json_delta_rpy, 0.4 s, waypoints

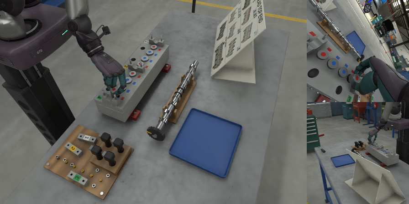R 368 37 999, 0 -27 -96, 100 0 0, 21, tips 16 27 124, 24 63 125, 6 64 125, -10 43 56, -22 41 51. Base. Camera 764 -381 1568, -32 56 -76, 89 45 -5

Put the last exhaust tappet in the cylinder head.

{"arm": {"position": {"x": 0.3, "y": 1.1, "z": -3.8}, "rotation": {"roll": 0.1, "pitch": 0.1, "yaw": 0.0}, "grip": 0.07, "thumb": {"thumb_x": 1.0, "thumb_y": 17.9, "thumb_z": -5.0}, "index": {"index_x": -1.2, "index_y": -7.8, "index_z": -2.2}, "middle": {"middle_x": -0.3, "middle_y": -9.9, "middle_z": -4.0}, "ring": {"ring_x": -0.5, "ring_y": -0.4, "ring_z": 0.1}, "little": {"little_x": 0.6, "little_y": -0.8, "little_z": 0.3}}, "base": {"forward": -0.1, "left": -0.1, "turn_left": 0.0}}
